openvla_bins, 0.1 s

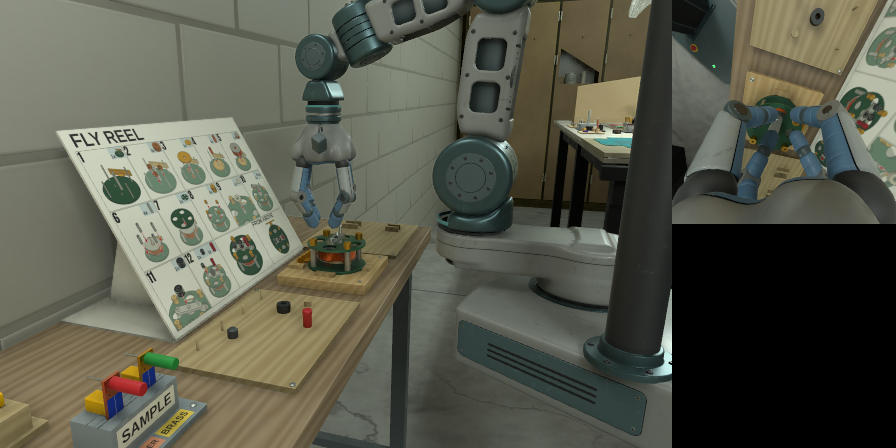R -20 -14 867, 0 97 25, -67 -18 71, 30, tips 0 -24 158, 24 0 158, 0 25 158, -24 0 158. Base. Camera 317, -1 -97 -25

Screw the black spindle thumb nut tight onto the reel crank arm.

122 132 115 128 115 125 48 128 128 128 128 128 128 128 128 128 128 128 128 128 128 128
